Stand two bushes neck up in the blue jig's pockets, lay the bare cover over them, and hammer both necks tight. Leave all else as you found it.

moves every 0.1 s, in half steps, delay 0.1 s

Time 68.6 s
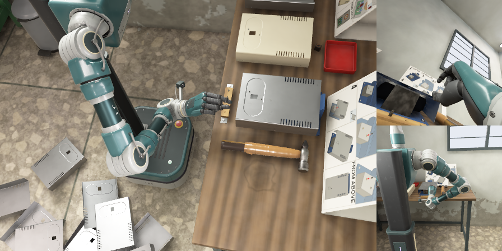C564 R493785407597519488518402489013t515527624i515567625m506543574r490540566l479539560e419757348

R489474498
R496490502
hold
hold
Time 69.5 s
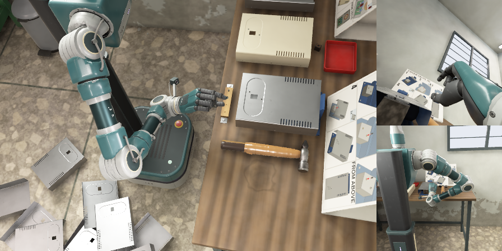C564 R490778406597519488518402489027t515518626i516577627m505544588r490540566l479539560e417754345

Rt501475496i505521497m501553528
Ri506512497m502538508
Rm502519500
hold
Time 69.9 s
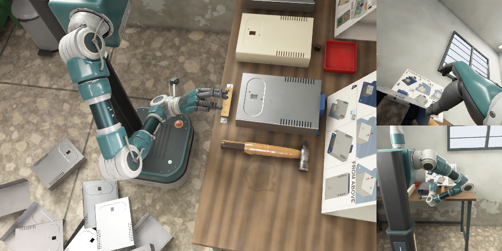C564 R490778406597519488518402489096t515489623i522604624m506601625r490540566l479539560e417754345

hold
hold
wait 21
Re491502498
Re472512499
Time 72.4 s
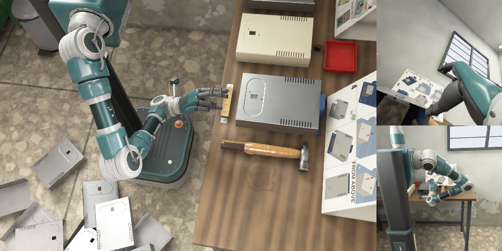C564 R490778406597519488518402489096t515488623i524606624m507606625r490540566l479539560e417754345

Re455518502
Re451520504
R497500503e451520507
R499500504499498499500e451520510
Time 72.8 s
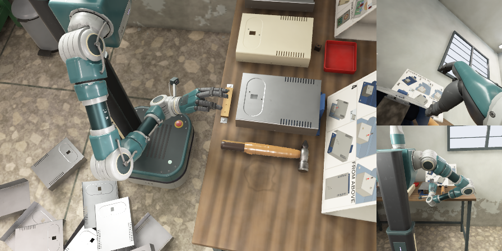C564 R490778406597519487518402489096t516488623i524606624m507606625r490540566l479539560e409757346

Re452518511
Re453518514
Re451520515
R498494496500498503500t499511501i500490501m500494500e459508506
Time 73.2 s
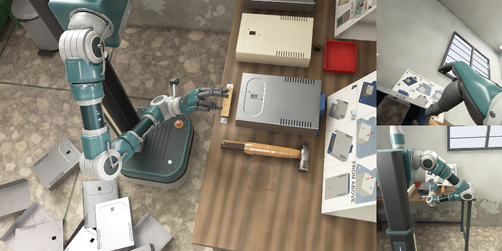C564 R490778406597519488518402490096t516488623i524606624m507606625r490540566l479539560e399762349

R501486484503496508500t499517501i500485501m500489500
R507480466504490517500t500517501i500485501m500487500
R516472447504482522500t500514500i500487500m500487500
R525470436503476524500t500507500i500494500m500488500
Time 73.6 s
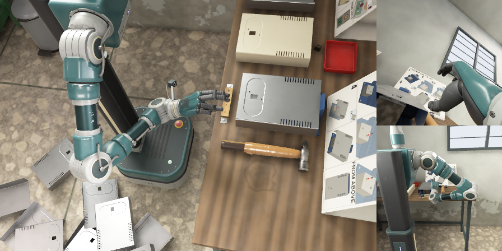C564 R491776401596528494527404489073t515504624i524590625m507595625r490540566l479539560e393758346

R537476439501472523500t500506500i500494500m500489500
R545484447501470523500i500496500m500495500
R550492454501470523500t500501500i500499500m499500500
R552498461503472524500t500506500i500497500m500498500r500500499l500500499
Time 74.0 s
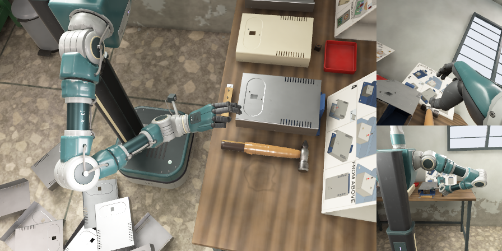C564 R500772388589544514545411496057t515511624i524583625m507583625r490540566l479539560e392737333

R552504469506474527500t500501500i500499500m500498500l500501500
R551506476509478529500t500503500i500498500m500498500
R549508482509482529500t500498500m500499500
R547506483509486532500r500500501
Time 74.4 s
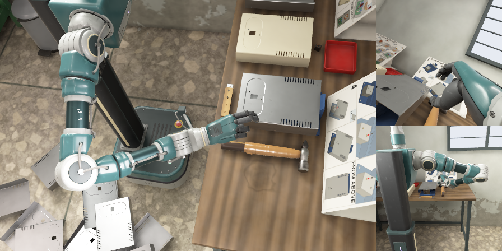C564 R511774382574559532562422502053t515514624i524581625m506582625r490540566l478539560e395730331

R544506484509490535500
R543506485509494535500l500499500
R542506487508498536500
R539506490508502536500e534520510
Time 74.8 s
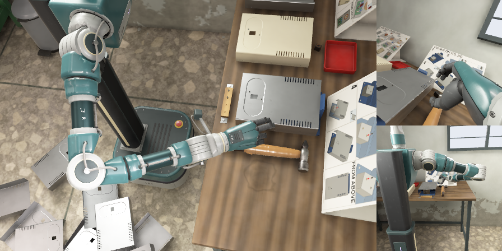C564 R521777379554573541580440502054t515513624i524581625m506582625r490540566l478539560e401730331

R536506492506508535500
R534508493506512535500
R533504490506516532500
R532504491504520531500
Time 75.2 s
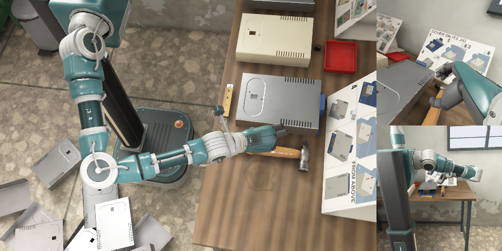C564 R528779376535583543593464494054t515513624i524581625m506582625r490540566l478539560e409735333

R529504491503522530500
R527504494504524528500
R524504495504528525500
R524504495501530523500
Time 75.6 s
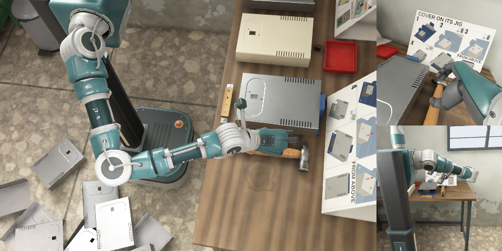C564 R534781374524588541596485477054t515513624i524581625m506582625r490540566l478539560e418738336

R524504495500530521500
R522504496501530520500
R520506496500532518500
R517506496499534516500
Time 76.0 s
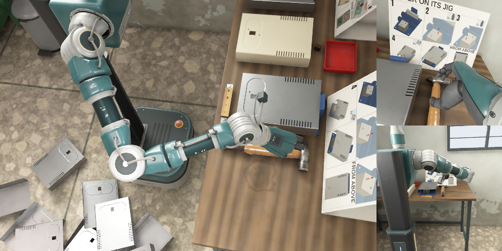C564 R540782372518591538589501455054t515513624i524581625m506582625r490540566l478539560e427741340

R515506498498534514500
R513510498496536513500
R514510499498536511500
R511510499498536509500
